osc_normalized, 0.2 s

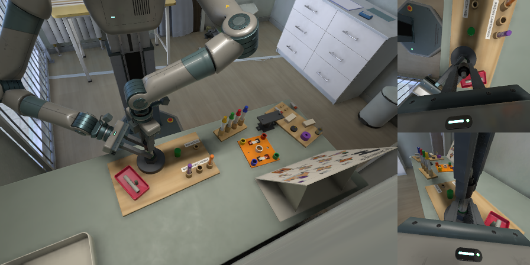R 522 -67 94, 50 76 -41, 83 -55 0, 25. L 520 -71 145, 1 0 -100, 94 35 1, 32. Base. Camera 992 -122 847, -53 29 -80, 39 92 8

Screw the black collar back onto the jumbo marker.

[0.000, 0.000, 0.000, 0.000, 0.000, 0.000, 1.00, 0.000, 0.000, 0.000, 0.000, 0.000, 0.000, 1.00, 0.000, 0.000, 0.000]
